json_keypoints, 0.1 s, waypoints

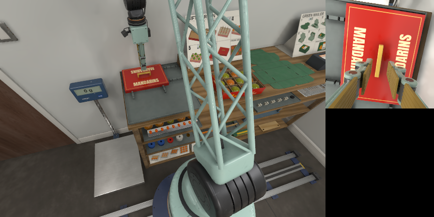R 756 -111 121, 0 0 -100, 97 -26 0, 36. Camera 44 171 640, 53 -32 -79, -52 -86 0
{"arm": {"points": [756.0, -110.5, 241.5, 728.9, -103.8, 121.5, 782.7, -118.2, 121.4]}}

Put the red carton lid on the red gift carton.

{"arm": {"points": [754.3, -110.7, 228.4, 728.1, -103.4, 108.3, 781.7, -118.4, 108.5]}}
